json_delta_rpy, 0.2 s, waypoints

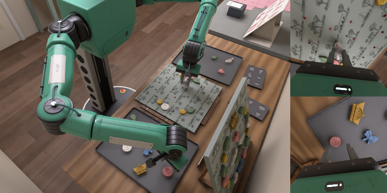R 691 -368 44, -1 0 -100, -98 22 1, 53. L 536 58 51, 0 0 -100, -98 -19 0, 23. Base. Camera 779 -651 810, -37 52 -77, 82 58 0

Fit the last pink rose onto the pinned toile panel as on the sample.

{"right": {"position": {"x": 3.6, "y": -16.4, "z": -2.3}, "rotation": {"roll": -0.4, "pitch": -0.3, "yaw": 1.2}}, "left": {"position": {"x": -2.2, "y": -12.3, "z": -1.1}, "rotation": {"roll": 0.0, "pitch": 0.1, "yaw": -8.0}, "grip": 0.00}, "base": {"forward": -0.1, "left": -0.1, "turn_left": 0.0}}
